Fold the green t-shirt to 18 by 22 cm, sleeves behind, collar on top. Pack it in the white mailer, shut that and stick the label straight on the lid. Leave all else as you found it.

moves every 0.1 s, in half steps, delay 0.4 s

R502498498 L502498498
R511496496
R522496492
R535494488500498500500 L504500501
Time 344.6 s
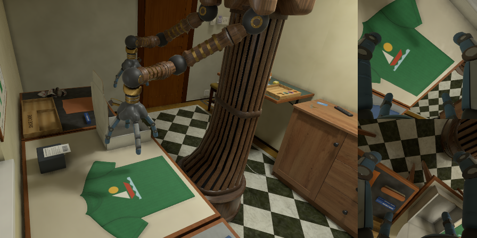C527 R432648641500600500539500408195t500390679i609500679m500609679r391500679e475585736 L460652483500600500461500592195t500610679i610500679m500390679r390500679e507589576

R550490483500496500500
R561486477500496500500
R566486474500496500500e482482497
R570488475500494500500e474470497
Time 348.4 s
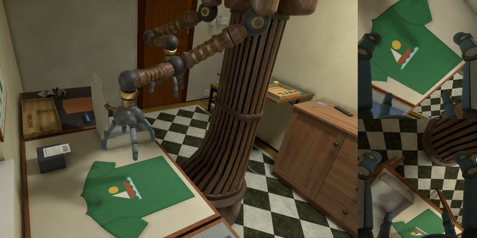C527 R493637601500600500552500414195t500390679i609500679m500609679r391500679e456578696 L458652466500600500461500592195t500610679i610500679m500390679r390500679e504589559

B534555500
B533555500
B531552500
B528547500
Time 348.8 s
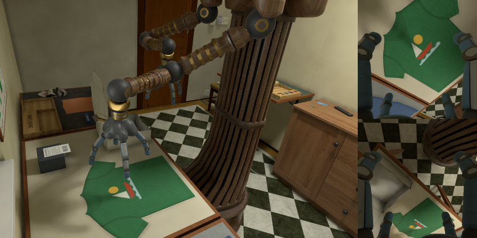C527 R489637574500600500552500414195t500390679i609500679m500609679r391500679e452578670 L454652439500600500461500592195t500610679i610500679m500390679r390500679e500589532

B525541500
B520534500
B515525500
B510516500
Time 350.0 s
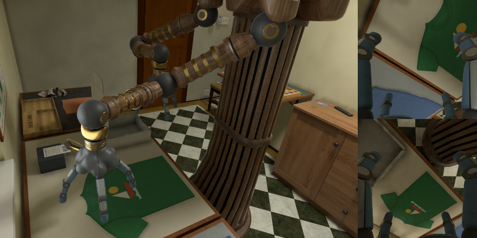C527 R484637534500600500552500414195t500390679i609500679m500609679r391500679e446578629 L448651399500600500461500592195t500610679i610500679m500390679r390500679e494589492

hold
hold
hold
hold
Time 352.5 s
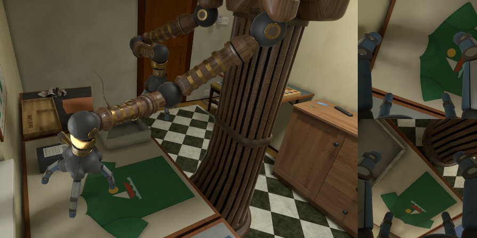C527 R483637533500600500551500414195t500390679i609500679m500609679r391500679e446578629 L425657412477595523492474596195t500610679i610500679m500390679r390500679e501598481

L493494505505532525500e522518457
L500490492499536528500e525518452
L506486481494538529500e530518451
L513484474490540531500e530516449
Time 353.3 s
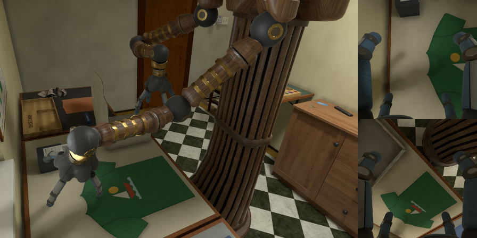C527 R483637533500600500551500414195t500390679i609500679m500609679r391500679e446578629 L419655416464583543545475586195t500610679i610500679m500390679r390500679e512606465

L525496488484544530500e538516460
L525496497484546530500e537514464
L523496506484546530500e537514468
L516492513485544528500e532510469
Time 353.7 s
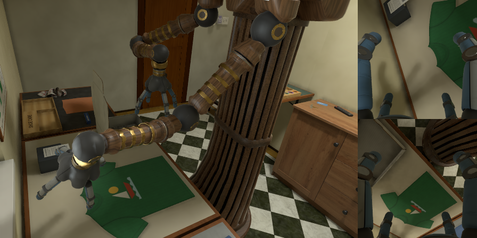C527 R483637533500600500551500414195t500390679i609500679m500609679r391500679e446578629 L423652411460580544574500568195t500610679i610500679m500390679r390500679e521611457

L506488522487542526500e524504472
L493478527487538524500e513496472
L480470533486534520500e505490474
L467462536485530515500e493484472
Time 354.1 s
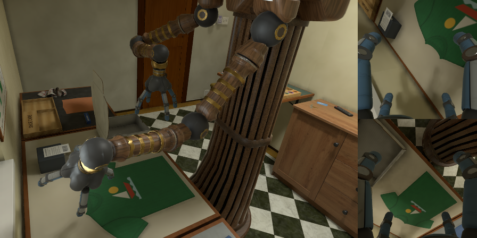C527 R483637533500600500551500414195t500390679i609500679m500609679r391500679e446578629 L428652411459577548590525536195t500610679i610500679m500390679r390500679e529615450

L458454539483528513500e483478470
L454450540484524511500e479474472
L455450542482522507500e477470473
L457454543482520507500e475468471
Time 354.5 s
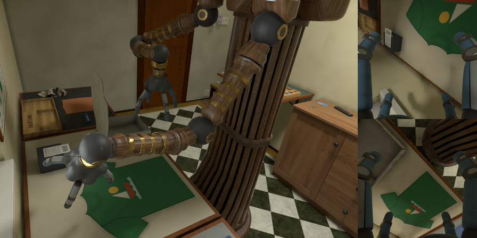C527 R483637533500600500551500414195t500390679i609500679m500609679r391500679e446578629 L425647417461576551590543506195t500610679i610500679m500390679r390500679e532614445

L461458544482520507500e477468473
L467464543483520505500e479468474
L471470543483520505500e479468472
L478478541483518503500e483470474
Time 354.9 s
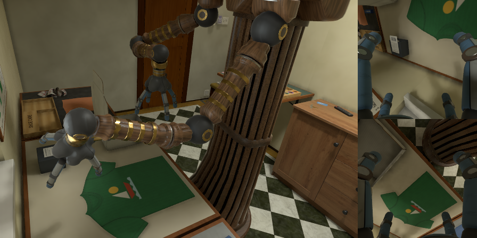C527 R483637533500600500551500414195t500390679i609500679m500609679r391500679e446578629 L414637426465581547586548483195t500610679i610500679m500390679r390500679e527608439

L484484540484518501500e483470474
L489488539484518501500e484470475
L492496533485518501500e486470475
L496502532486518499500e488470477
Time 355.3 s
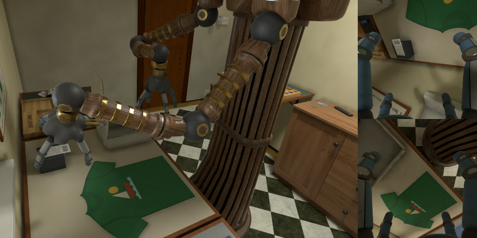C527 R483637533500600500551500414195t500390679i609500679m500609679r391500679e446578629 L407630435469586541581547463195t500610679i610500679m500390679r390500679e524602433

L501506527484516497500e488470477
L505510525486516497500e490472478
L508514520486514497500e492474478
L511516516487514495500e494474480
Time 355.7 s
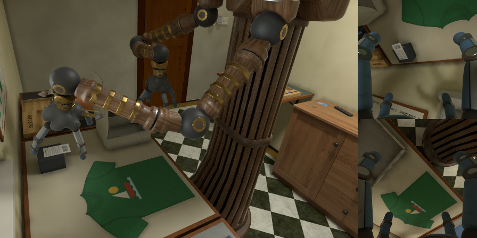C527 R483637533500600500551500414195t500390679i609500679m500609679r391500679e446578629 L404629443474591533574541447195t500610679i610500679m500390679r390500679e522596428

L515520515487514495500e492474480
L517522509487512495500e494474480
L519524508489512494500e495476483
L520524504489510494500e495476485
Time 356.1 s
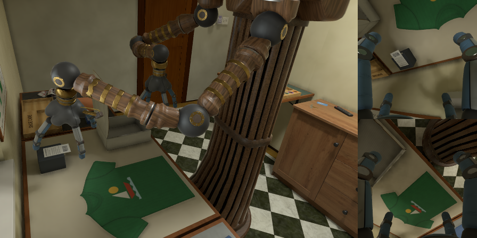C527 R483637533500600500551500414195t500390679i609500679m500609679r391500679e446578629 L405632447480595525568532434195t500610679i610500679m500390679r390500679e520591423

L522526500489510494500e497478485
L523526498491510494500e497480485
L523528498491508494500e496482487
L523524494491506494500e496484489
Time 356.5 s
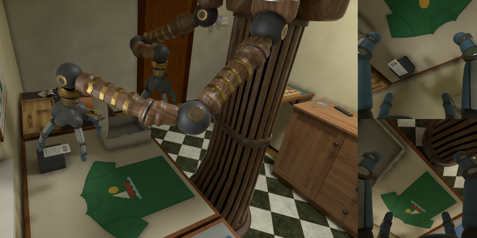C527 R483637533500600500551500414195t500390679i609500679m500609679r391500679e446578629 L409638449486597517563522425195t500610679i610500679m500390679r390500679e520586419

L524524492493506495500e496482489
L522522492493506495500e496482489
L522520492493506495500e493484493
L522520492493506495500e495488495
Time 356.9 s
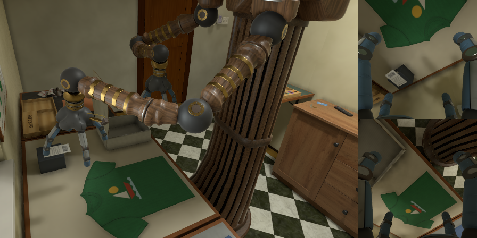C527 R483637533500600500551500414195t500390679i609500679m500609679r391500679e446578629 L413644449491599510558514420195t500610679i610500679m500390679r390500679e521583415

L518516491495504495500e495488495
L518514493495504495500e494490497
L518512493e496492497
L513510494496502497500e496492499
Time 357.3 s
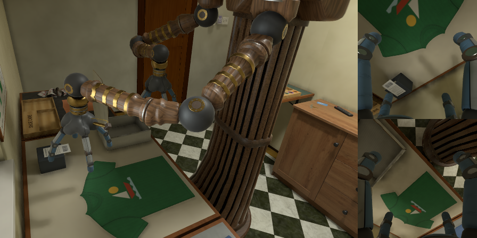C527 R483637533500600500551500414195t500390679i609500679m500609679r391500679e446578629 L418650446495600505555507417195t500610679i610500679m500390679r390500679e522580412

L511508496496502497500e494494501
L509506498e494496501
L507502497
hold
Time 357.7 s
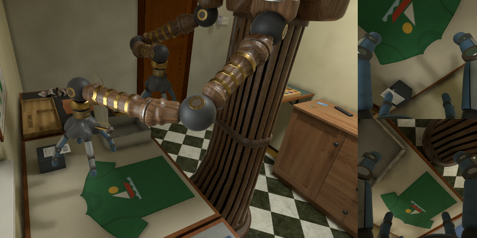C527 R483637533500600500552500414195t500390679i609500679m500609679r391500679e446578629 L421653444499600502553502415195t500610679i610500679m500390679r390500679e522578411

hold
hold
hold
hold
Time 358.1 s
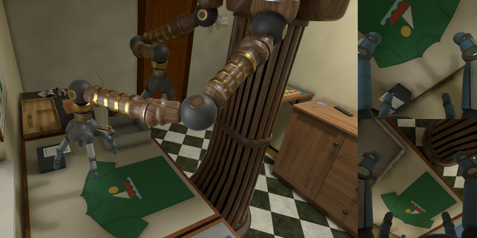C527 R483637533500600500551500414195t500390679i609500679m500609679r391500679e446578629 L423655444500600500552500415195t500610679i610500679m500390679r390500679e522578410

L504498501
L506498501
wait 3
Li502500499r498500499
Li510500496r490500496
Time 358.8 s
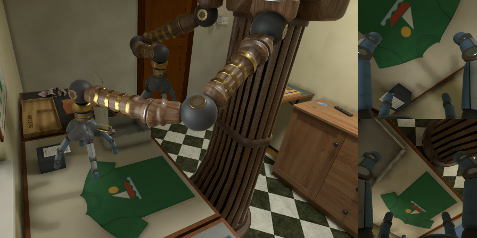C527 R483637533500600500551500414195t500390679i609500679m500609679r391500679e446578629 L423655444500600500552500415195t500610679i610500679m500390679r390500679e523578410

Li517500492r483500492
Li524500487r476500487
Li524500486r476500486
Li520500486r480500486
Li512500490r488500490
Li506500495r494500495
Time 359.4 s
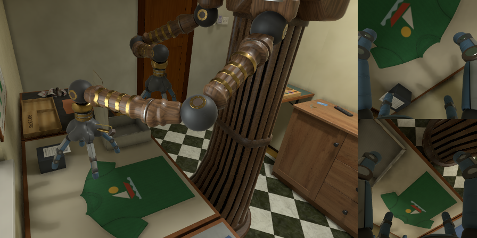C527 R483637533500600500551500414195t500390679i609500679m500609679r391500679e446578629 L423655444500600500552500415195t500610679i625500672m500390679r375500672e523578410

hold
Ri502500499r498500499
Ri511500496r489500496
Ri517500492r483500492
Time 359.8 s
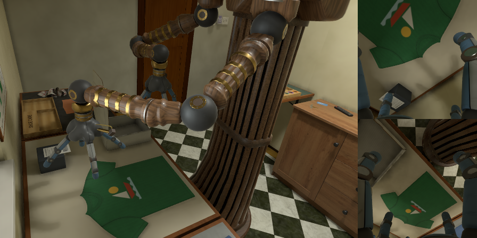C527 R483637533500600500551500414195t500390679i609500679m500609679r391500679e446578629 L423655444500600500552500415195t500610679i645500658m500390679r355500658e523578410

Ri524500487r476500487
Ri525500484r475500484
Ri519500487r481500487
Ri512500490r488500490
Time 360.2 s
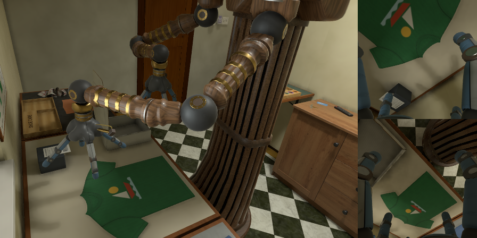C527 R483637533500600500551500414195t500390679i618500676m500609679r382500676e446578629 L423655444500600500552500415195t500610679i646500658m500390679r354500658e523578410

Ri506500495r494500495
hold
R502500498t500505500m500495500 Lt500495500m500505500
R505502497t500510500m500490500e489486494 L502500502t500489500m500511500
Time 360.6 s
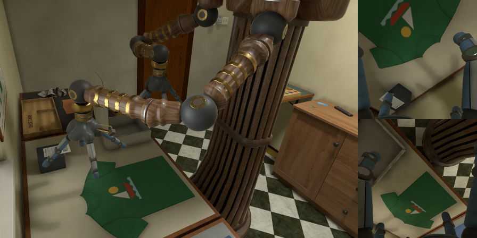C527 R483637533500600500551500414195t500390679i643500660m500609679r357500660e446578629 L423655444500600500552500415195t500610679i646500658m500390679r354500658e523578410

R505504495t500512500m500489500e482476488 L499502504t500488500m500512500
R506504491t500510500m500489500e483476484 L499504504t500490500m500511500
R509506487t500507500m500489500e487486483 L499504506t500494500m500511500
R511510486t500505500m500489500e493498482 L499506506t500495500m500511500
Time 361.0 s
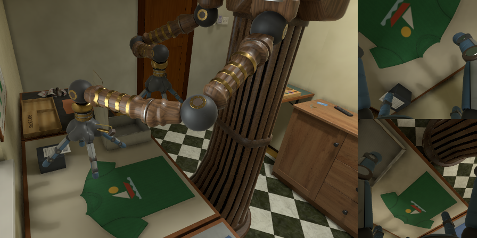C527 R484637533500600500551500414189t500395679i646500657m500604679r354500657e445577628 L423655444500600500552500415189t500604679i646500658m500396679r354500658e523578410

R511512486t500505500m500489500 L499508508t500495500m500511500
R511512484t500506500m500489500 L498510510500502500500t500494500m500511500
R512514480t500507500m500489500 L496512509t500493500m500511500
R512518478t500508500m500489500 L496512509t500492500m500511500
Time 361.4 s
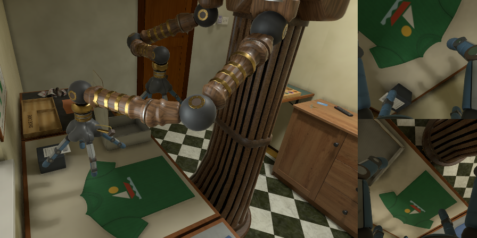C527 R485639530500600500551500414164t500407679i646500657m500590679r354500657e442574624 L422656445500600500552500415164t500593679i646500658m500410679r354500658e522579411

R512518478t500508500m500489500 L496512509t500492500m500512500
R514518478t500508500m500489500 L496514509498500500500t500492500m500512500
R512520478t500508500m500488500 L498514512t500492500m500512500
R512520478t500508500m500488500 L498514512500500500500t500492500m500512500
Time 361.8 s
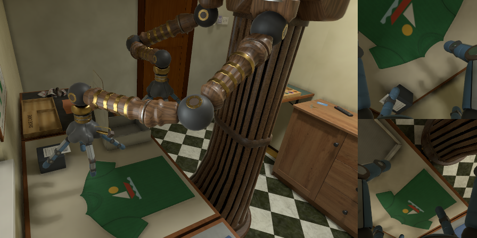C527 R487642526500600500551501414143t500415679i646500657m500577679r354500657e442577619 L421659447500600500552500414143t500585679i646500658m500423679r354500658e520579413

R512520480t500508500m500488500 L497514507t500492500m500512500
R514520480t500509500m500488500 L497514507t500491500m500512500
R512520480t500511500m500487500 L496514509t500489500m500513500
R512522482t500512500m500487500 L498514510t500488500m500513500
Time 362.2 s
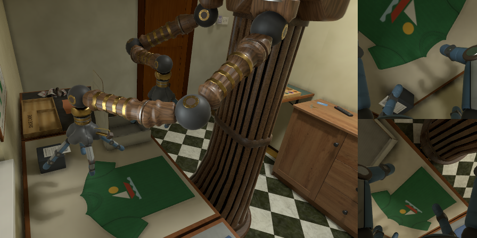C527 R489647521500600501551501414119t500425679i646500657m500564679r354500657e443580613 L420663449500600500552500414119t500575679i646500658m500437679r354500658e518581416

R511522484t500512500m500487500 L499514508t500488500m500513500
R511522484t500513500m500487500 L499514506t500487500m500513500
R511522484t500513500m500487500 L499514506500502500500t500487500m500513500
R511522486t500513499m500494499 L499514508t500487500m500506500
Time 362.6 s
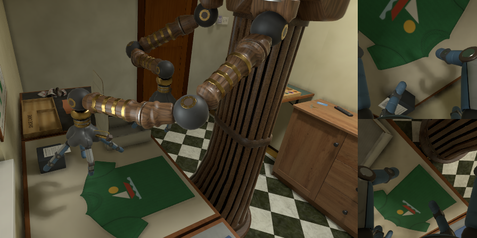C527 R492652516500600500551500414092t500437679i646500657m500549679r354500657e444583608 L419666451500600500552500414092t500563679i646500658m500451679r354500658e517582418

R509522485t500513499m500493499 L499514508t500487499m500506499
R509522485t500513500 L499514506t500487499
R509522487t500508500m500499500 L499516504t500498499m500505498
R508522489t500504498i498500502m500491497r502500502 L501516504t500494497i497500502m500514494r503500502e490498510
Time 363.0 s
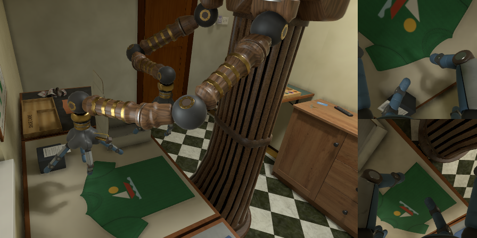C527 R494657512500600501551501414062t500453679i646500657m500535679r354500657e446586604 L418670452501600500551500414062t500547679i646500658m500465679r354500658e516583420

R508524491t500501500i500500501m500499500r500500501 L501514504t500497500i500500499m500500501r500500499
R508524491t500503499m500496499r501500501 L499514504t500498501i501500499m500497502r499500499
R508524491498502500500t500509497i497500503m500490495r503500503 L501516504t500499502
R506524491t500500501i500500499m500503501r500500499 L502514502t500500501i501500500m500500499r499500500
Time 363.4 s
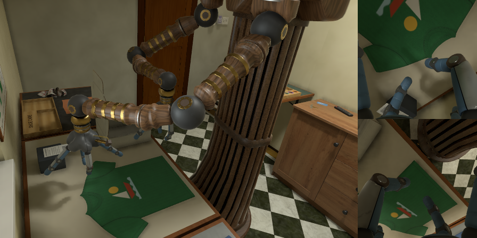C527 R495662509500600500551501414046t500465678i646500657m500532678r354500657e448589601 L418674453501600500551500414047t500537678i645500658m500471677r355500658e515584422

R505524493t500499501i501500499m500501501r498500498 L502514502t500493497i495500505m500511495r505500505
R505524493t500502499i499500501m500497499r501500500e513518498 L502516502t500499500i499500501m500499500r501500501
R505526493t500500501i502500499m500504502r498500498e518524499 L502516502t500499501
R507526495r499500499e515518499 L502516502t500501502
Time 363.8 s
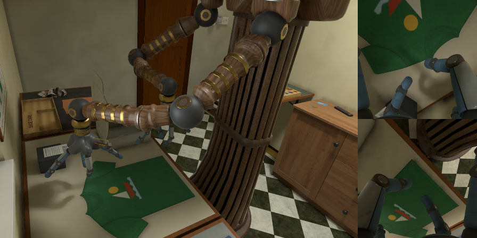C527 R496668507500600500551500414033t500471676i644500660m500524675r357500660e449591599 L417677453501600500551500414045t500534679i647500657m500469679r353500657e515585423

R505526495 L502516502
R505528495i502500498m500503501 L502516502i502500498r498500498
R505528495 L502516502
R505528495 L502516502i502500498r498500498
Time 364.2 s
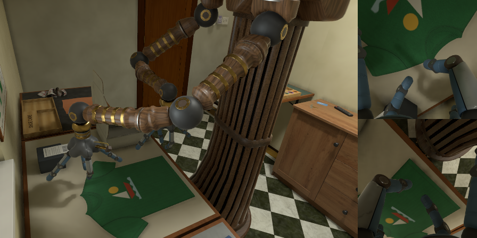C527 R497674505500600500551500414040t500469678i645500659m500529678r355500658e453596599 L417681453501600500551500414043t500532679i644500660m500470678r356500660e514586425

R505528497 L502516502i503500497r497500497
R505528497 L502516502
R505528497 L502516502
R504526499 L502514502
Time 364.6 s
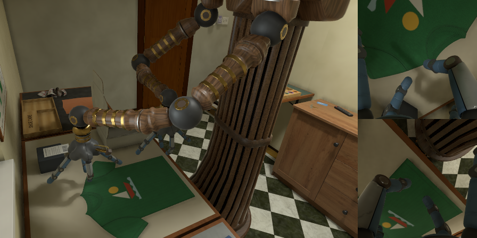C527 R498681504500600500551500414043t500468679i644500659m500531679r354500657e455598597 L417686454501600500551500414043t500532679i643500660m500469678r357500660e514587427

R504524499 L502512502
R502520498 L502512502
R502516500 L502510500
R502514500 L502508500
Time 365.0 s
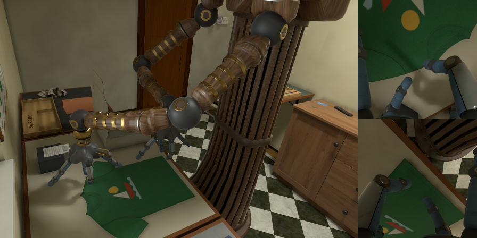C527 R499687503500600500551500414043t500468679i644500659m500531679r354500657e456600597 L417689454501600500551500414043t500532679i643500660m500469678r357500660e514589429

R502512500 L502506500
R502510500 L502504502
R502506502
hold
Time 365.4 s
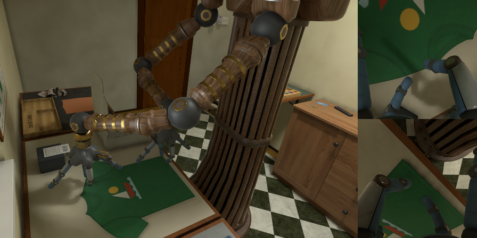C527 R499691503500600500551500414043t500468679i644500659m500531679r354500657e458601596 L417692454501600500551500414043t500532679i643500660m500469678r357500660e513590430

hold
hold
hold
hold
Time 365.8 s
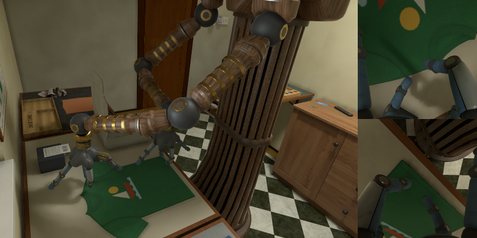C527 R499693503500600500551500414043t500468679i644500659m500531679r354500657e458602596 L417693454500600500551500414043t500532679i643500660m500469678r357500660e513590431

hold
R502500502
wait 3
R502504500 L504504501
R502510500 L507510503
R502512500 L507514505
R500512500 L507510503
R500514500500498500500 L507506503
R502512500 L507506503
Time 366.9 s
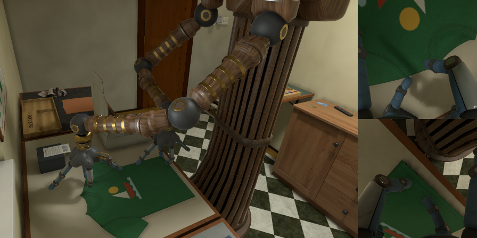C527 R499694503500600500551500414043t500468679i644500659m500531679r354500657e458602596 L417694454501600500551500414043t500532679i643500660m500469678r357500660e513590431

R502508500500500500500
R500506502
L502500502
R502502500 L502502502
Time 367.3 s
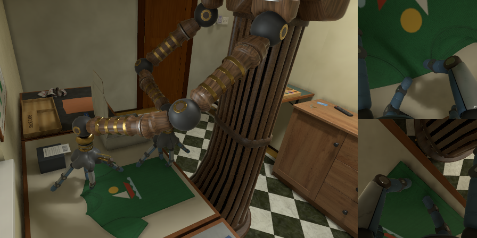C527 R499697503500600500552500414043t500468679i644500659m500532679r354500657e459603596 L418697455500600500551500414043t500532679i643500660m500469678r357500660e514592431

L504502501
L504502501500500502500
R500500502 L502504502
R500502502 L502504500
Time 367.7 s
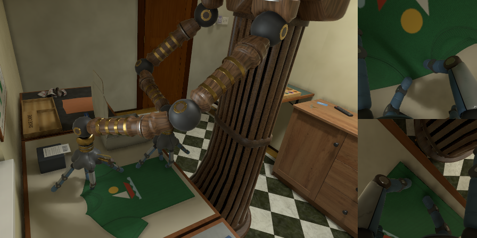C527 R499699503500600500551500414043t500468679i644500659m500532679r354500657e460603596 L418697455501600500551500414043t500532679i643500660m500469678r357500660e514592432

L502504500
R502502500 L502504500
R502502500 L502504502
R502502502 L502504502
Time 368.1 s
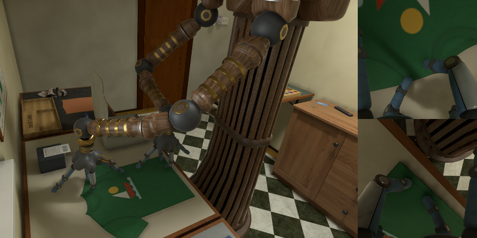C527 R499699503500600500551500414043t500468679i644500659m500532679r354500657e460603596 L418698455500600500551500414043t500532679i643500660m500469678r357500660e515592432

R502504502 L502504502
L502506502
Lt500501500
Rm500501500 L502504502m500499501
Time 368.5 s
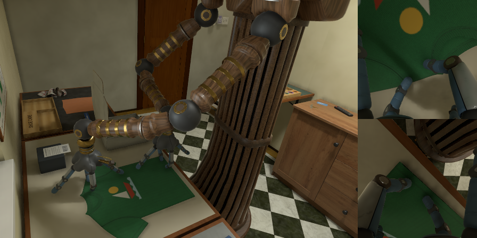C527 R499699503500600500551500414043t500468679i644500659m500531679r354500657e460603596 L418699455500600500551500414043t500531679i643500660m500469678r357500660e514593433

hold
R502504500
Rt500499500
Lm499498501
hold
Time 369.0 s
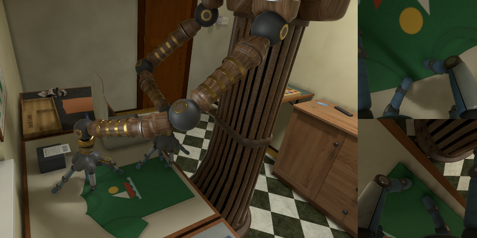C527 R499699503500600500551500414043t500469679i644500659m500532678r354500657e460603596 L418699455500600499551500414043t500532679i643500660m500469678r357500660e514593433

Rm500501501 Lm499497501
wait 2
Rt500499501 Lt500501501
Rm500502501 Lm499497502
Rt500503501i502500498m500497501 Lt500497501i503500498m500502501r497500498
Rt500505500m500496500 Lt500496500m500504500
Rt500505500m500495500 Lt500495500m500505500
Rt500505500m500495500 Lt500495500m500505500
Rt500504500m500496500 Lt500496500m500504500
Rt500504500m500496500 Lt500496500m500504500
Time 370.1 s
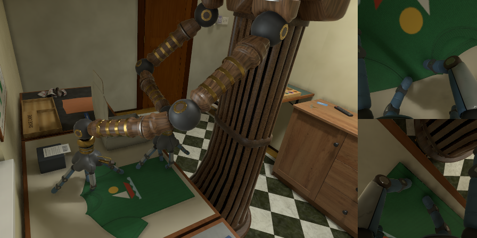C527 R499699503500600500551500414039t500471679i644500660m500529679r354500657e460603595 L418699455500600500551500414039t500529679i645500659m500471679r355500659e514593433

Rt500504500m500496500 Lt500496500m500504500
R502504502t500504500m500496500 Lt500496500m500504500
Rt500504501m500496501 Lt500496501m500504501
Rt500504501m500496501 Lt500496501m500504501
